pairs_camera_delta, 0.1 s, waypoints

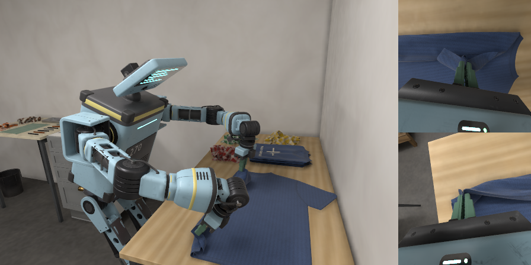R 2 331 835, -52 73 45, 36 -30 89, 4. L 205 171 1180, -9 91 41, 67 -25 70, 4. Base. Camera 1448, -5 -96 -29

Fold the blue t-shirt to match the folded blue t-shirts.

R: position x=+8 y=+8 z=-1 rotation rx=+0.0 ry=-0.2 rz=+0.6 grip=-3 | L: position x=+15 y=+22 z=-1 rotation rx=-0.1 ry=-0.5 rz=-0.4 grip=-2 | base forward=+1 left=+0 turn_left=+0.0
